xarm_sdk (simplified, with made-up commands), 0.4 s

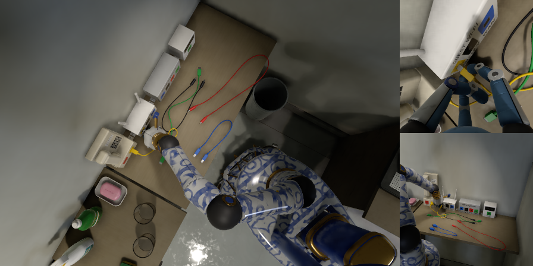R 588 282 45, 49 17 -86, -79 -34 -51, 21, tips 0 28 103, 13 3 146, -13 1 146. Base. Camera 332 203 1360, 9 -7 -99, -64 -77 -1
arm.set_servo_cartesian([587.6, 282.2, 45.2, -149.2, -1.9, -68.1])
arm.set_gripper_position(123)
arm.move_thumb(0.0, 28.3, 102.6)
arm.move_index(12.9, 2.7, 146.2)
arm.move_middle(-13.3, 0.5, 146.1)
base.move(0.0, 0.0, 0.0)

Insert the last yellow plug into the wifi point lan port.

arm.set_servo_cartesian([591.7, 284.2, 45.0, -148.9, -1.6, -67.7])
arm.set_gripper_position(35)
arm.move_thumb(0.0, 28.2, 102.7)
arm.move_index(-5.4, -1.8, 137.0)
arm.move_middle(5.5, -2.1, 137.0)
base.move(-0.1, 0.0, 0.0)
